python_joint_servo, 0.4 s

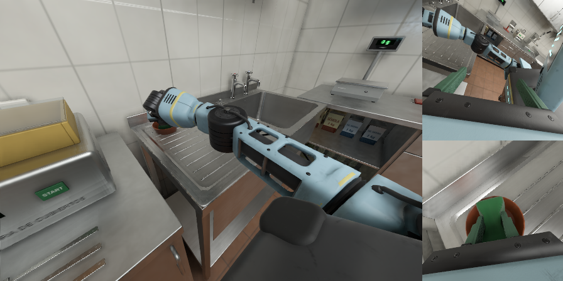R joints 123 13 -96 29 -120 58 55, 839 -319 47, 63 -34 -70, -48 -87 0, 37. L joints 110 24 -26 109 -62 83 15, 383 42 342, -20 -91 -38, -93 5 37, 110. Torso joints 350. Camera 199 -59 373, 61 -55 -57, -67 -74 0
right.servo_j([2.151, 0.235, -1.681, 0.507, -2.089, 1.019, 0.964])
right.gripper.move(0.037)
left.servo_j([1.916, 0.427, -0.446, 1.901, -1.081, 1.444, 0.256])
left.gripper.move(0.110)
torso.move(0.350)

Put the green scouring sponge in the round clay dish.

right.servo_j([2.127, 0.233, -1.687, 0.503, -2.100, 0.996, 0.981])
right.gripper.move(0.035)
left.servo_j([1.916, 0.426, -0.447, 1.900, -1.081, 1.444, 0.255])
